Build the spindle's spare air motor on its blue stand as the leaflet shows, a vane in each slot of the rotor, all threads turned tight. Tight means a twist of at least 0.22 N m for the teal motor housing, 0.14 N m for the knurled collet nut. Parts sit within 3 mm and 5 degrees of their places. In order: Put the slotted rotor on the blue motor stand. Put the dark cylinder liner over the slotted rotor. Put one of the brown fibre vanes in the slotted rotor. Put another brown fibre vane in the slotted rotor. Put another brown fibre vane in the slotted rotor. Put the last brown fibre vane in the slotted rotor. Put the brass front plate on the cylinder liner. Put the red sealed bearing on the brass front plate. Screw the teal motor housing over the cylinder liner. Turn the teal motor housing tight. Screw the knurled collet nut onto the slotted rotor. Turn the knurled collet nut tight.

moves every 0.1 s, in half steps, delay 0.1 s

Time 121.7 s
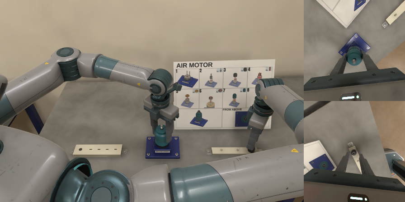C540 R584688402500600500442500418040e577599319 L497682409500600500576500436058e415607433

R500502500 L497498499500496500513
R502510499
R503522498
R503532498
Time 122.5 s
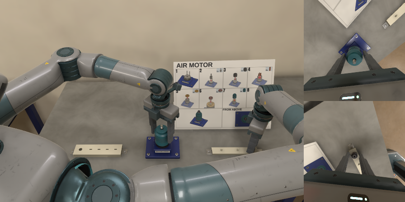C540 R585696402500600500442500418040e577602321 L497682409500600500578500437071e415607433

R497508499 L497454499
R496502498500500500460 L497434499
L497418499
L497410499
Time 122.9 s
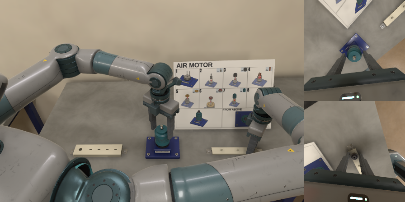C540 R585697402500600500442500418024e577603321 L497673410500600500578500437071e415602433

L496416498
L496426498
L496446498
L497462499
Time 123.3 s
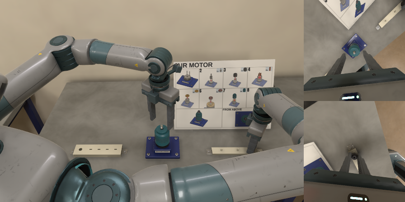C540 R585697402500600500442500418024e577603321 L497660409500600500578500437071e414595432

hold
L497490499
hold
hold
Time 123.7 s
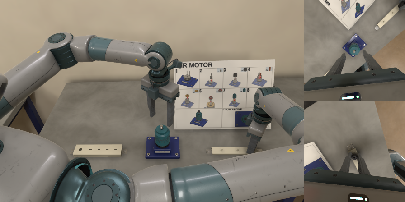C540 R585697402500600500442500418024e577603321 L497658410500600500578500437071e414593432

hold
R497486499 L487498501
R495470499 L471496506
R482442501500492500500 L444496515
R460422503500482500500 L418494523500500500503
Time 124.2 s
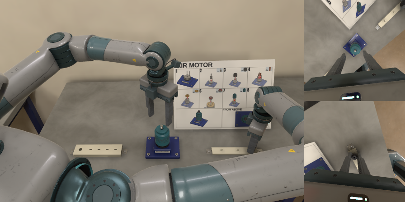C540 R585693402500600500443500418024e577602320 L493658411500600500578500437071e411593434

R422416506500454500500e497470499 L389494533
R390424507500426500500e496468505 L369494538
R372434508500400500500e494470517 L358494542
R370440507498386501500e492470526 L353494542
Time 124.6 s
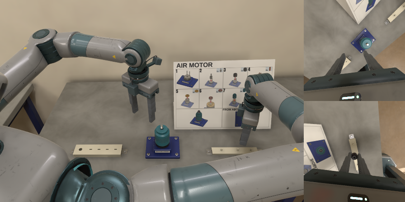C540 R570681403501600501475501403024e577597319 L474657417500600500578500437074e393593443

R375446508498380501500 L353494542
R381448507498378501500 L355496541498500501503
R387452509498376501500 L361496540
R390452507498376501500e486474548 L369496538e372502510
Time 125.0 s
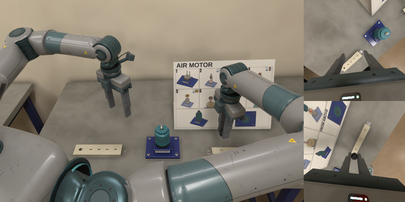C540 R550673405501600500542500409024e575593324 L451657424501600500577499437077e369594448

R390454507498376501500e484470549 L387496532
R392454506498378501500 L408496524
R390452507498378501500 L433496516501500502500
R388452508498378501500 L456496512
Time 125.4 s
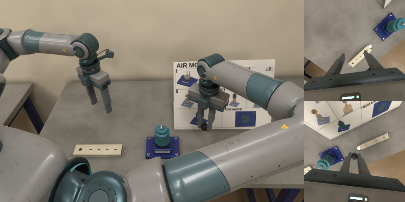C540 R533665407501600500591499458024e573588332 L435656429501600500578499437077e352594449

R382454509498378501500e470468571 L475498505
R375458508498378501500e463468580 L488498503
R368466508498386501500e457468585
R368480508498400501500e453476590
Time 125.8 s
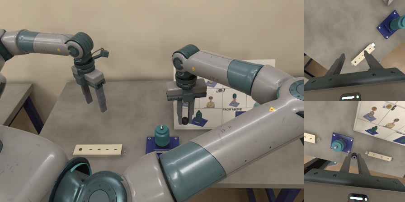C540 R513659408501600500597499525024e567583344 L432656430500600500577500437077e349594449

R386502507499424503500e457488581
R411520506501450502500
R445528502501474502500
R472526500
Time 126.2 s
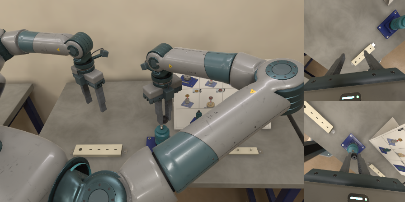C540 R497661410501600500582499558024e561581356 L432656430500600500577500437077e349594449

R489518497
hold
hold
hold
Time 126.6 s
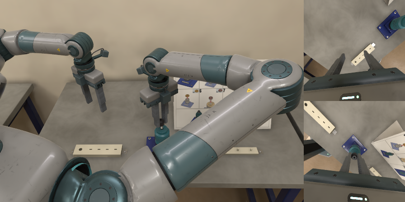C540 R496663410500600500581500558024e561583357 L432656430500600500577500437077e349594449

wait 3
R499498498 L499500498
hold
hold
R499500498
R499504498
R499508498
R499510498
